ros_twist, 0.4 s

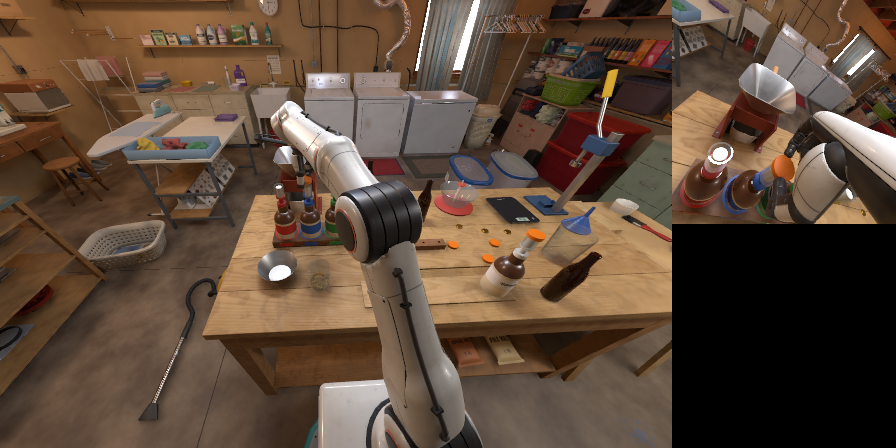R 782 225 299, 0 0 -100, 97 -26 0, 23, tips 25 35 155, 24 95 157, 9 64 89, -14 61 80, -31 59 72. Base. Camera 26 153 747, 75 -4 -66, -5 -100 0

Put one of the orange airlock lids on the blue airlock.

twist: {linear: {x: 0.001, y: -0.004, z: 0.000}, angular: {x: 0.00, y: 0.00, z: 0.00}}
gripper: {position: 0.008}
thumb: {thumb_x: 0.000, thumb_y: 0.000, thumb_z: 0.000}
index: {index_x: 0.000, index_y: 0.000, index_z: 0.000}
middle: {middle_x: 0.000, middle_y: 0.000, middle_z: 0.000}
ring: {ring_x: 0.000, ring_y: 0.000, ring_z: 0.000}
little: {little_x: 0.000, little_y: 0.000, little_z: 0.000}
cmd_vel: {linear: {x: 0.000, y: 0.000}, angular: {z: 0.000}}
